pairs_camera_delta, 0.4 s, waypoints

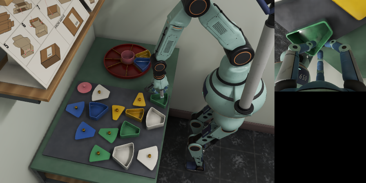R 132 13 1474, 12 63 77, -14 -76 64, 26, tips 0 -21 146, 18 10 147, -18 11 147. Base. Camera 1177, 0 -64 -77

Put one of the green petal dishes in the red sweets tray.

position x=+0 y=+1 z=+0 rotation rx=+0.0 ry=-0.1 rz=+0.1 grip=-10 thumb thumb_x=+0 thumb_y=+9 thumb_z=+0 index index_x=-7 index_y=-4 index_z=+0 middle middle_x=+7 middle_y=-4 middle_z=+0 | base forward=+0 left=+0 turn_left=+0.0
